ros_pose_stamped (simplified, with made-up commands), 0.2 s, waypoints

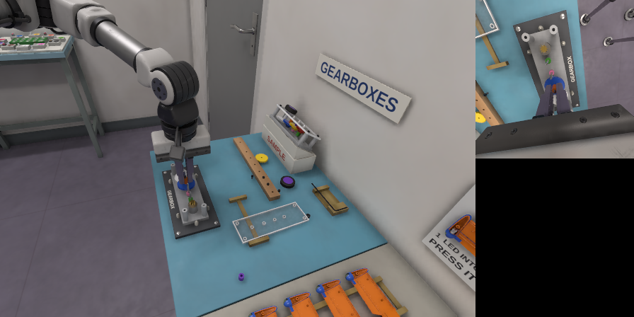R 556 -231 51, 0 0 -100, -75 66 0, 8. Base. Camera 241 -512 444, 70 33 -63, 47 -88 5
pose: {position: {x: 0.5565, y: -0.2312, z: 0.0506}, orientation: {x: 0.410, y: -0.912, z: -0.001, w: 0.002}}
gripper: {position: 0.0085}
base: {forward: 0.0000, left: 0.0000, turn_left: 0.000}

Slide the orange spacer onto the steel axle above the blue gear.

pose: {position: {x: 0.5565, y: -0.2312, z: 0.0507}, orientation: {x: 0.410, y: -0.912, z: 0.002, w: -0.001}}
gripper: {position: 0.0235}
